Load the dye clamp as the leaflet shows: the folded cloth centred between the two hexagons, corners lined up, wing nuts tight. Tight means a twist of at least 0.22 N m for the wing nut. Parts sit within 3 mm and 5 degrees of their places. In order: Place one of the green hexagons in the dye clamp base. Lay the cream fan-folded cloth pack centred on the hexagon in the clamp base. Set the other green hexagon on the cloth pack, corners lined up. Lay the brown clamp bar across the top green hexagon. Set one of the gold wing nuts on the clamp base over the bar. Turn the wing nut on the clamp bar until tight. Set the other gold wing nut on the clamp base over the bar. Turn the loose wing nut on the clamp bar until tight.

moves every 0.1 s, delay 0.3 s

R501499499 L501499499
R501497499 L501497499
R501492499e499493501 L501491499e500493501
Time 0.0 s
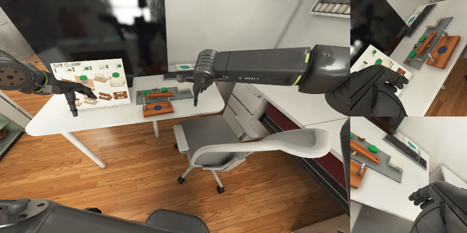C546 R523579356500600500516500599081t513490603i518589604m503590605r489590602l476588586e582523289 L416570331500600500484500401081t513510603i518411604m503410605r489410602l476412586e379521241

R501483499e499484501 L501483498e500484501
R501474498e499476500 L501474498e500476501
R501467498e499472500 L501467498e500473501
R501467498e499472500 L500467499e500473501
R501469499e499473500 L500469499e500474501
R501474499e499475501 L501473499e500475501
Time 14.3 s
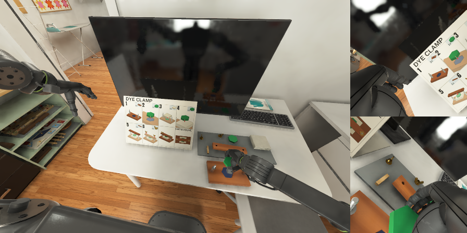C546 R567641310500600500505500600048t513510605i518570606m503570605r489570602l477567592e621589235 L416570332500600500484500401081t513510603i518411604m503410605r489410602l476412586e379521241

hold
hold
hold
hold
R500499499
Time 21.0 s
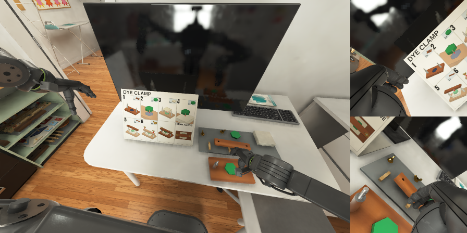C546 R567629303500600500505500600072t512497605i518581606m503581605r489582602l477579590e625581232 L416568332500600500484500401081t513510603i518411604m503410605r489410602l476412586e379522241

Re499483500
hold
hold
hold
hold
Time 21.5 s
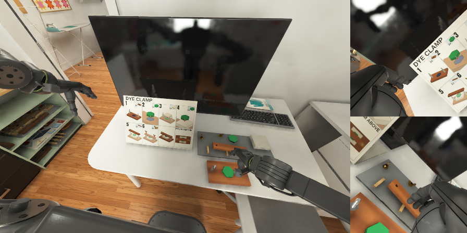C546 R567630303500600500505500600072t512497605i518581606m503581605r489582602l477579590e625581232 L416570332500600500484500401081t513510603i518411604m503410605r489410602l476412586e379522241

R500499499
R498501499499501503500
R493503499497503509500
R488505500494506516500
R482505501491510524500
R476504503488514532500e499501505
R472499506485519540500e499501505
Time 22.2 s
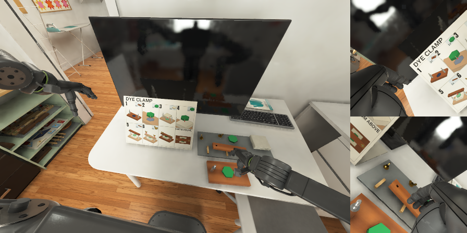C546 R566631303497600499506502600072t512497605i518581606m503581605r489582602l477579590e625581232 L416570332500600500484500401081t513510603i518411604m503410605r489410602l476412586e379521241

R469491511482524547500e499500507
R468481518479530554500e499501507
R471469528477535560500e498502508
R478458540474541566500e498503508
R491446553472546570500e497503509
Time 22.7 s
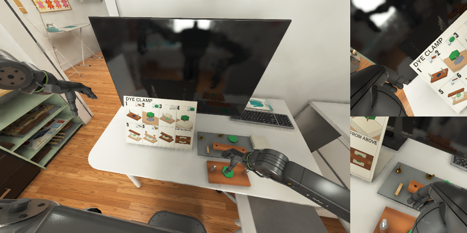C546 R555632304453587487520525595072t512497605i518581606m503581605r489582602l477579590e624582233 L416570332500600500484500401081t513510603i518411604m503410605r489410602l476412586e379521241

R508438565471550574500e497503509
R530435574470553577500e497502509
R552438579469555580500e498502508
R574445579469556581500e497503509
R592458574469556581500e497503509
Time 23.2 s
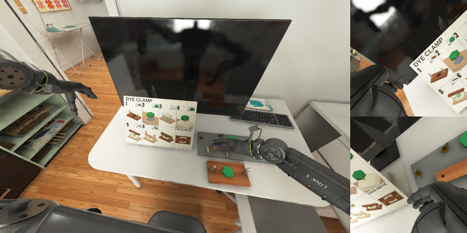C546 R546610324402506517515580558072t512497605i518581606m503581605r489582602l477579590e623583238 L416570332500600500484500401081t513510603i518411604m503410605r489410602l476412586e379521241

R604473565471554580500e497502509
R609488553474552578500
R607503539476549575500
R599515525479546570500e498501508
R587523514482542564500e497502507
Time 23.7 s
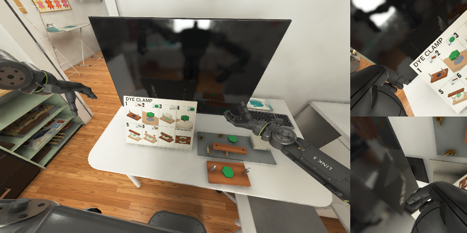C546 R574590354463452579456584531072t512497605i518581606m503581605r489582602l477579590e622584241 L416570332500600500484500401081t513510603i518411604m503410605r489410602l476412586e379521241

R573528505484537556500e497502507
R559527499487531548500e498501506
R544525496490525539500e498501505
R531520495492519529500e498502504
R519514495495513519500e499500503
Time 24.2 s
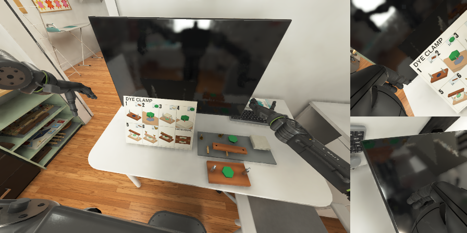C546 R617598366556492583422530555072t512497605i518581606m503581605r489582602l477579590e621584244 L416570332500600500484500401081t513510603i518411604m503410605r489410602l476412586e379521241

R510507496497507511500e500500502
hold
hold
hold
hold
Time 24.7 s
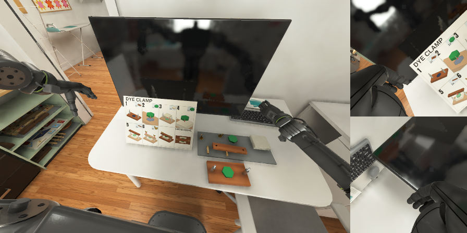C546 R628605364570520568429510570072t512497605i518581606m503581605r489582602l477579590e620584245 L416570331500600500484500401081t513510603i518411604m503410605r489410602l476412586e379521241

R500503496498505507500t500497500i500503500m500503500r500503500l499505498
R500508492496510516500t500492498i500508498m500509500r500507500l499509495
R501516488493517527500t500487495i500513495m500514497r500514496l500511494
R502524484490521535500t500486493i500514493m500514494r500514494l500512492
R503532482488525541500t499490495
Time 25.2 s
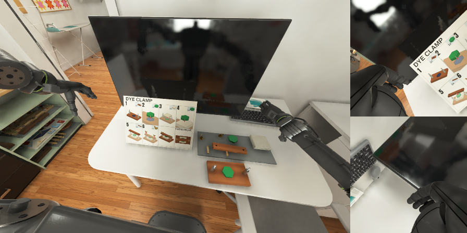C546 R629606364571525566431508572076t512495605i518584606m503583605r489584602l477581589e620584245 L416570332500600500484500401081t513510603i518411604m503410605r489410602l476412586e379521241

R504537480488527545500t500495497i500505497m500505497
R504542480487529547500
R505544479487529547500l500503497
R506545480487528546500
R506545480488527544500
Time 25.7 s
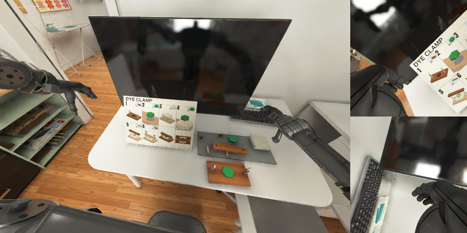C546 R630617358566563541453492588081t512480598i518598599m503598600r489599597l477593582e619586246 L416570332500600500484500401081t513510603i518411604m503410605r489410602l476412586e379521241

R506541483489524540500l499503498
R505537486491521534500
R504530491493516525500l499503498
R501524495495511517500
R501514498
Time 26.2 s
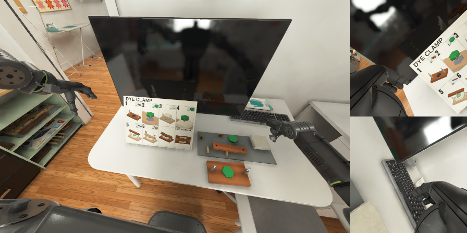C546 R631636349524597508496492600081t513480598i518599598m503599600r489599597l477594581e617589248 L416570332500600500484500401081t513510603i518411604m503410605r489410602l476412586e379521241

R500507499
hold
hold
hold
R499505500
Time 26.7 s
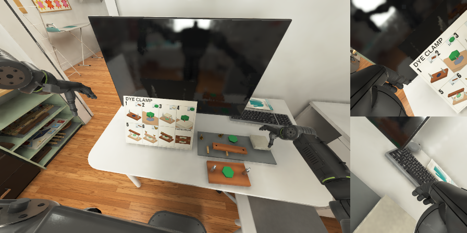C546 R631645347500600500512500599081t512480598i518599598m503599600r489599597l476596579e614592252 L416570331500600500484500401081t513510603i518411604m503410605r489410602l476412586e379521241

R499512501
R499519501
R499522501
R500522500
R499521500500500500500
R500517499
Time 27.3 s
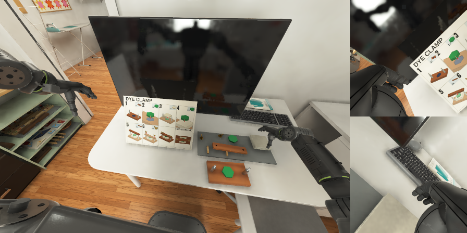C546 R631648347500600500512500599081t512480598i518599598m503599600r489599597l476596579e612593253 L416570331500600500484500401081t513510603i518411604m503410605r489410602l476412586e379521241

R500513499
hold
hold
hold
hold
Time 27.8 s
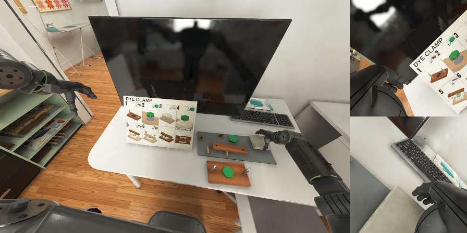C546 R631657348500600499512501599081t512480598i518599598m503599600r489599597l476596579e609596255 L416570331500600500484500401081t513510603i518411604m503410605r489410602l476412586e379521241

Rt500502502i500497502m500498502r500498502l500497502
Rt500508505i500492505m500492505r500492505l500492506
Rt500511505i500488506m500488505r500488505l500490507
Rt500509504i500488505m500487504r500488504l500493505
Rt500503501i500499500m500495501r500496501
Rt500504501r500499501l500498501
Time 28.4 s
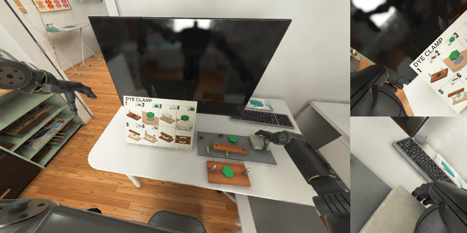C546 R631657348500600499512501599081t512484601i518594602m503595603r489595600l477590584e609596255 L416570331500600500484500401081t513510603i518411604m503410605r489410602l476412586e379521241

Rt500511504i500498501m500498501r500499500
Rt500516504i500494502m500496501r500498501
R500499499t500518504i500491503m500494501
R500494499r500497501
R500486499
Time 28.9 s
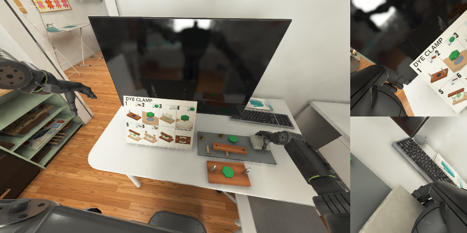C546 R631657348500600499512501599081t513487602i518592603m503589605r489589602l477584588e609596255 L416570331500600500484500401081t513510603i518411604m503410605r489410602l476412586e379521241

R499474498r501497501
R495464496t499515504
R486456489
R475453482e521484472
R463458473500499500500
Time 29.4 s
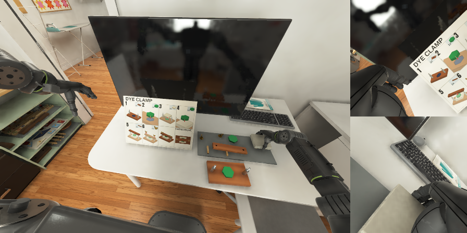C546 R631652347500600499512501599081t513489603i518591603m503589605r489589602l477584588e612594253 L416570331500600500484500401081t513510603i518411604m503410605r489410602l476412586e379521241

R454466467
R448475463500498501500
R444481461t498517504m501494501r500498500
R443486460
R442489459
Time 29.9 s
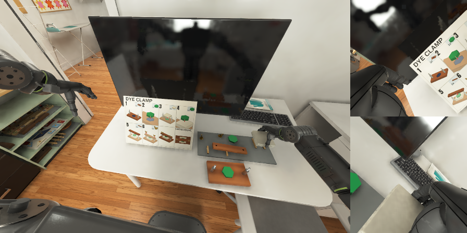C546 R621638341501600500512500599081t513487602i518591603m503589605r490589602l477584588e618590243 L416570331500600500484500401081t513510603i518411604m503410605r489410602l476412586e379521241

R442492459499498501500
R442494459t500516504r500496501
R442497459
R442500459500498501500
R443507459
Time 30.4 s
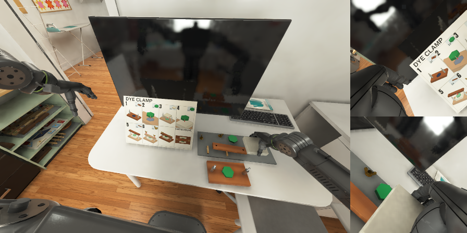C546 R599632325501600501511499599081t512488603i518591603m504589605r489589602l477584588e622586231 L416570332500600500484500401081t513510603i518411604m503410605r489410602l476412586e379521241

R446515461
R455528468
R467539476
R480542485499499501500
R490539492
